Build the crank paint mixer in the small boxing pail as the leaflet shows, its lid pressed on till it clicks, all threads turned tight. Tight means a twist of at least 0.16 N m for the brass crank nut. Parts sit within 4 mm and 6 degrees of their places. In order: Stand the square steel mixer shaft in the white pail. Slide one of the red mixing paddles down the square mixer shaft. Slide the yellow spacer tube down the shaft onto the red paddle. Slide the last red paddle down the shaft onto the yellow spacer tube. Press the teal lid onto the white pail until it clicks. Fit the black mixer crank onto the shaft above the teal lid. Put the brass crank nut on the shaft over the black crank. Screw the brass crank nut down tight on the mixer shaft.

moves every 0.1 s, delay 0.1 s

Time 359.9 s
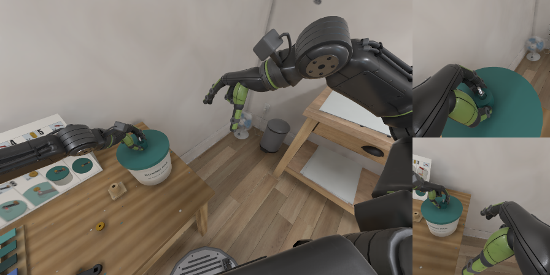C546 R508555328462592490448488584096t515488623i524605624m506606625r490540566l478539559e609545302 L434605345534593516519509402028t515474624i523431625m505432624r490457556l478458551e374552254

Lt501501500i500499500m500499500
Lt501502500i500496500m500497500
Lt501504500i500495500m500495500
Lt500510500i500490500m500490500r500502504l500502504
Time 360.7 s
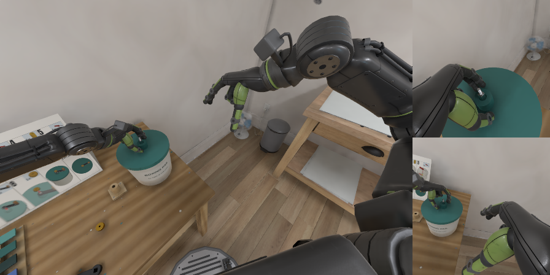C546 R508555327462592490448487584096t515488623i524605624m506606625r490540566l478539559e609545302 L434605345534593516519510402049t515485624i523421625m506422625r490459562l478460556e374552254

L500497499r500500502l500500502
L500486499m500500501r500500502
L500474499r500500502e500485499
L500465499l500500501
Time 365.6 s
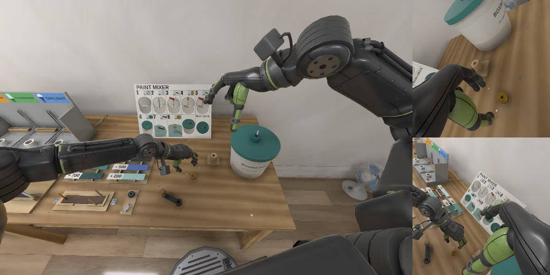C546 R508555327462592490448488584096t515488623i524605624m506606625r490540566l478539559e609545302 L479635337504600501413504450050t515486624i524421625m506421626r490460566l479461560e397560282

L511521497499509503500
L503511498
L500502498
L499499499501500500500
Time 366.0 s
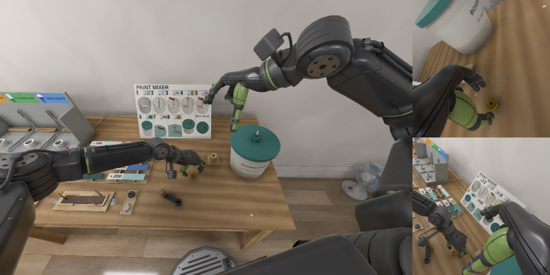C546 R508555327462592490448487584096t515488623i524605624m506606625r490540566l478539559e609545302 L484643336500600499408500461050t515486624i524421625m506421626r490460566l479461560e405567286

hold
hold
hold
L499499498
L498501497
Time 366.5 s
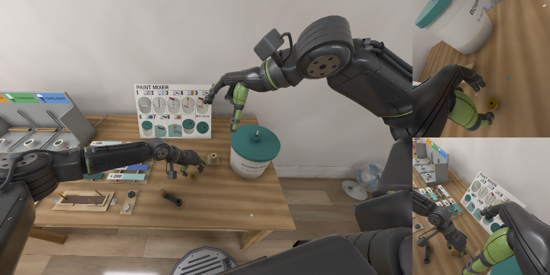C546 R508555327462592490448487584096t515488623i524605624m506606625r490540566l478539559e609545302 L484643336500600500408500461050t515486624i524421625m506421626r490460566l479461560e405567286

L498503496
L498504495
L499504496
L499505497
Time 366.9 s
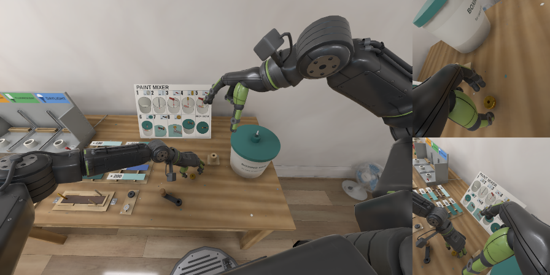C546 R508555327462592490448487584096t515488623i524605624m506606625r490540566l478539559e609545302 L483645335500600500408500461050t515486624i524421625m506421626r490460566l479461560e405568286

L499505498
L499504499
L499504499
L499504499
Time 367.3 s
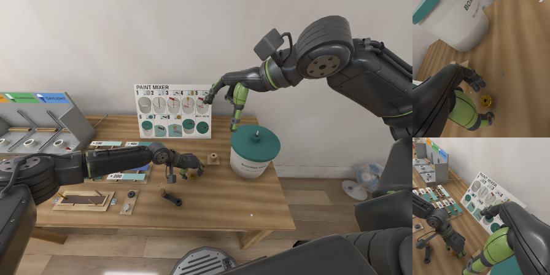C546 R508555327462592490448487584096t515488623i524605624m506606625r490540566l478539559e609545302 L483647335500600500408500461050t515486624i524421625m506421626r490460566l479461560e405569285

L500505498
L500505498
L499505499e503501502
L499504499
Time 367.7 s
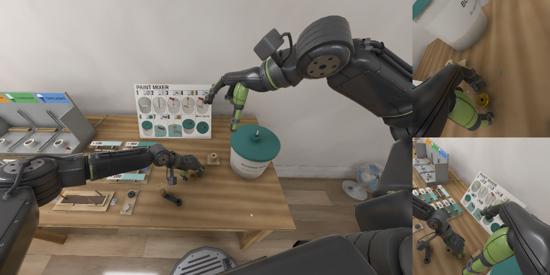C546 R508555327462592490448487584096t515488623i524605624m506606625r490540566l478539559e609545302 L483650334500600500408500461050t515486624i524421625m506421626r490460566l479461560e405571285

L499503499
L499499498m500499500
hold
hold
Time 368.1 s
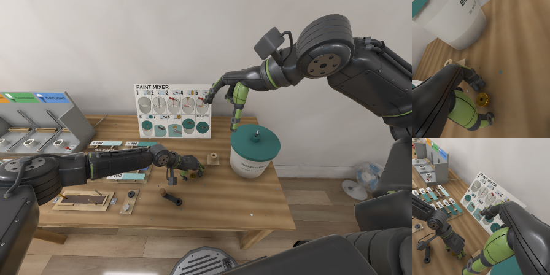C546 R508555327462592490448487584096t515488623i524605624m506606625r490540566l478539559e609545302 L483650335500600500408500462050t515486624i524421625m506421625r490460566l479461560e406570286

hold
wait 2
L499498499t500497500i500501500m500501500
L499497500t501492500i500504500m500504500r500500499l500500499
L500496500t501486499i500507500m500507499r500500497l500500497
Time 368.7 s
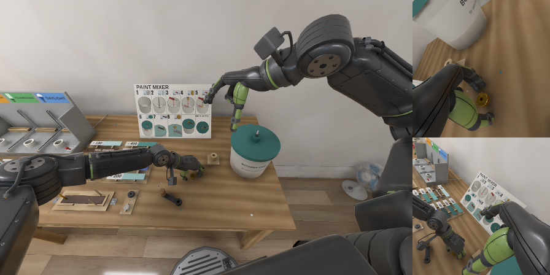C546 R508555327462592490448487584096t515488623i524605624m506606625r490540566l478539559e609545302 L483650335500600500408500461049t515485624i524421625m506421625r490460566l479461560e405570286

Lt501486498i500508499m500508498l501500497
Lt499494500i500508500m500509500r500500501l500500501
Lt499500501m500505501
Lt499500500i500501500m500500501r500500501l500500502
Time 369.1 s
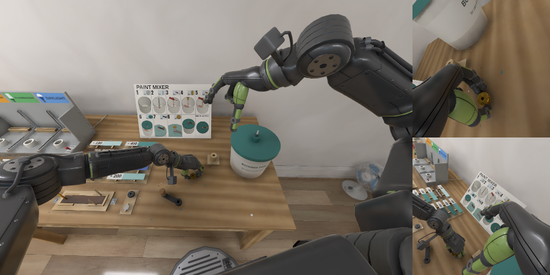C546 R508555327462592490448487584096t515488623i524605624m506606625r490540566l478539559e609545302 L483649335500600500408500461027t516472623i524430625m506431625r490460564l479461558e406570286

Lt500499500i500503500m500503500r500500501
Lt500497500i500504500m500505500
Lm500505500
Lt500502501i500504500m500499500
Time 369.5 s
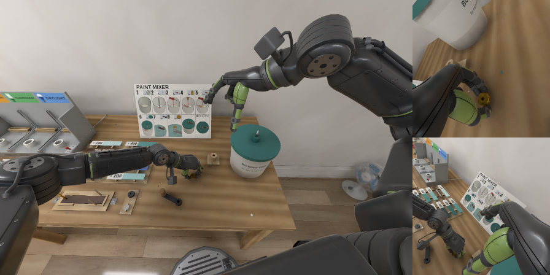C546 R508555327462592490448487584096t515488623i524605624m506606625r490540566l478539559e609545302 L483649335500600500408500461023t515472624i524434625m506434626r490460566l479461559e406570286

Lt500496499i500501500m500501499r500500499
Lt501490497i499502499m500504498r500500497l500500498
L499497499l501500497
L499485499t501494498r500500497
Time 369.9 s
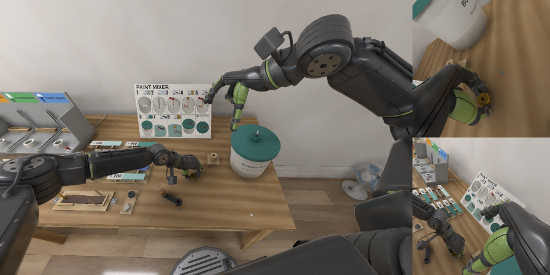C546 R508555327462592490448487584096t515488623i524605624m506606625r490540566l478539559e609545302 L483649335500600500408500461021t515470624i523434625m506434625r490460564l479461558e405570286

L499473499t500494499i500504499r500500497l501499497
L500470499r500500497
L500475498t500493499m500505499r500500497l500500498
L500485499t500492498r500500497l500500498
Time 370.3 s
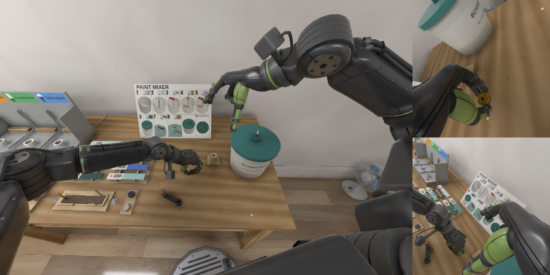C546 R508555327462592490448487584096t515488623i524605624m506606625r490540566l478539559e609545302 L483638335500600500408500461021t515471624i524435625m506434625r490460560l479460555e403563286

L499494499
Lt500491498i499504499m500505498r500499498l500499498
hold
R498501498500499500500t500504501i500496501m500495500 L498497499
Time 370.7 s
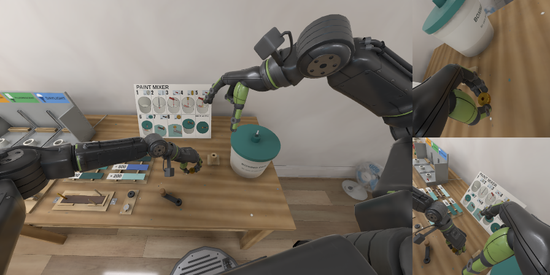C546 R508555327462592490448488584096t515488623i524605624m506606625r490540566l478539559e609545302 L483636335500600500408500461021t515471624i523435625m506434625r490460558l479459552e403563285

R494508497500495501500t500508502i500493502m500496500r500500499 L491487498500497498500r499499499l500499499
R489516497499492502500t500504501i500494501m500496500r499500500 L483474498500494496500e480485488
R486521496498490503500t500505501i500498500 L475464498500492494500e473480482
R485521496498489503500t500513502i499495501m500494501r500500498l501501498 L471459498499490493500r500499499
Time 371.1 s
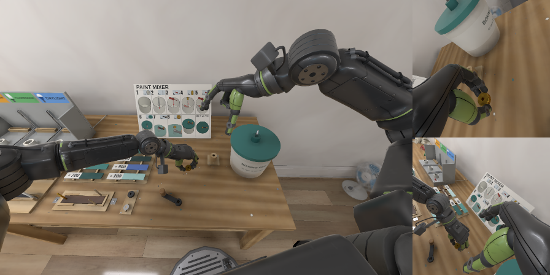C546 R504560327461591486441487580092t515493624i524599626m506602625r490540566l478539559e609547302 L478629334504600500410504456021t515471624i523435625m506435625r490459557l478459551e398559283

R485521497499489503500t500504500i500497500m500495500r501500500l501500500 L470456498498489493500
R486521497499489503500t500502499 L470456498496489494500t500489497i500505499m500506498r500498499
R487521496498489502500i500499499m500496499r500500501 L471457498494490494500t501487496i500506499m500507498
R487521497498490502500t500502499i500498499m500495500 L471457498493490494500e484485480
